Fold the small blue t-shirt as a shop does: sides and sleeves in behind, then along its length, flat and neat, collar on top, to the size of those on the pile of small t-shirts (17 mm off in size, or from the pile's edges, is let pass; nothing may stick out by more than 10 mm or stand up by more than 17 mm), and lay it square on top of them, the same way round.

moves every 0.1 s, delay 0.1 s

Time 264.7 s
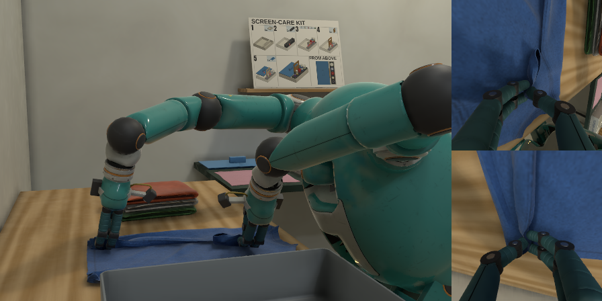C508 R435583500473594519523526406000t500495646i512508647m488506646e486521555 L511583500481578560492438578000t500507646i512497647m488495647e570509415

hold
hold
hold
R499500501498500498500i500486494 L500499502499500500500t500482491i500513493
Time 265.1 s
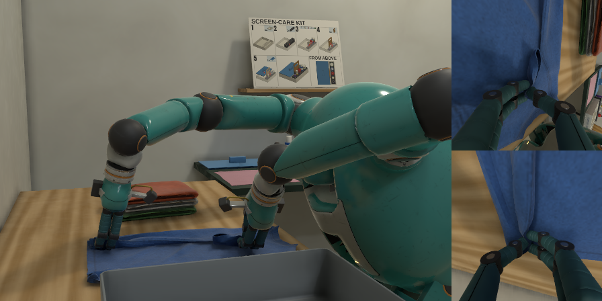C508 R435583500472594520523527406000t500495646i512508647m488506646e486521554 L511583500481576562492436577000t500507646i512496647m488495647e571509415

R499500502495500496500t500510494i500492496m500494497 L499498503t500489494i500506496m500508496
R499500503494500495500t500495498i500504499m500506499 L499498504499500500500t500502498i500494499m500495499
R499500503494499496500t500484499i500512499m500514500 L499498503499500499500t500512499i500486499m500487499
R499500501495499496500t500483500i500514500m500515501 L500498502499500499500t500513500i500485500m500485500
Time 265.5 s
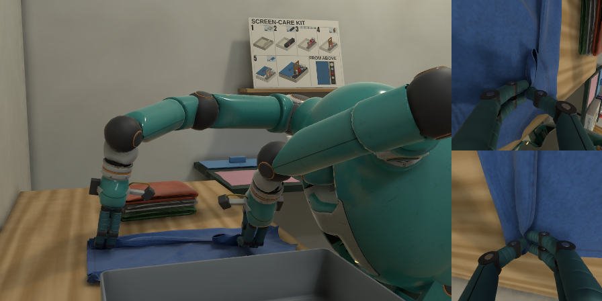C508 R435583501477597513525518405005t500490645i512511646m488511646e482520560 L511582501481577560492438578003t500511645i512491646m488491646e569509415

R499500501495500496500 L499498501499500500500t500511501
R499500501494500495500t500495500i500505500m500504500 L500499500499500500500t500504500i500495500m500495500
R500499501494500495500t500499500i500501500 L500499500498500500500t500501500i500499500m500499500
R500500501494500496500 L500498498497500499500
